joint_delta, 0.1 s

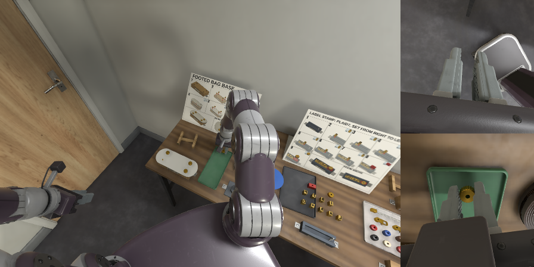R joints 23 54 33 72 0 20 15, 444 -352 36, 0 0 -100, -62 -78 0, 19. L joints 30 -1 23 133 56 27 57, 332 244 294, 30 -26 -92, -67 -74 -1, 18. Torso joints 856. Base. Head -23 53. Camera 12 -30 884, 56 -23 -80, -39 -92 0

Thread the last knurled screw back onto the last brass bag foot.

R483435503545500517322494 L501500500500500500500500 B500500500
